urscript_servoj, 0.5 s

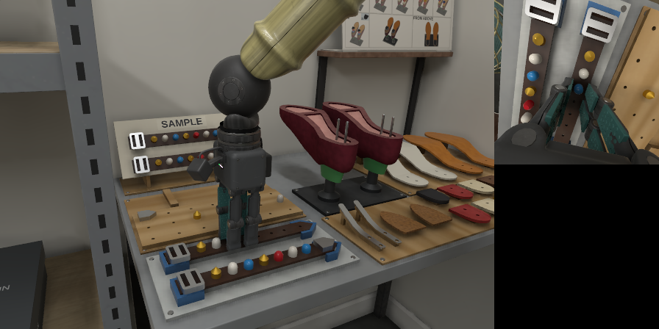R joints 130 5 31 99 -40 -43 141, 738 1 26, 0 0 -100, 100 -4 0, 23. Torso joints 525. Camera 291 218 325, 83 -43 -35, -45 -89 2
servoj([2.2628, 0.0831, 0.5348, 1.7310, -0.6941, -0.7532, 2.4579])
rq_move(202)
set_torso([0.525])

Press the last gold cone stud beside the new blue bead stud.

servoj([2.2083, 0.0882, 0.5739, 1.5635, -0.6758, -0.8725, 2.3887])
